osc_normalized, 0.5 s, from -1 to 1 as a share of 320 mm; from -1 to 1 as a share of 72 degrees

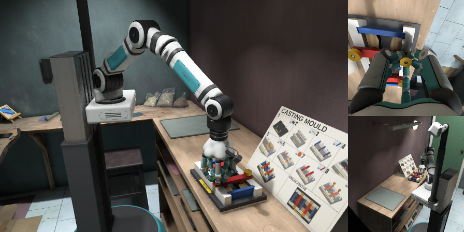R 484 -476 89, 0 0 -100, -85 53 0, 25, tips 0 -19 147, 18 -6 146, 12 16 147, -13 18 147, -20 -7 147. Base. Camera 295 -1234 584, 6 94 -33, 100 -7 -3

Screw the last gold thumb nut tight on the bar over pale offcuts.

[0.001, 0.000, -0.002, -0.003, 0.003, -0.012, 0.61, -0.002, -0.027, 0.006, 0.023, -0.007, 0.005, 0.022, 0.026, 0.008, -0.020, 0.025, 0.007, -0.029, -0.006, 0.006, 0.000, 0.000, 0.000]
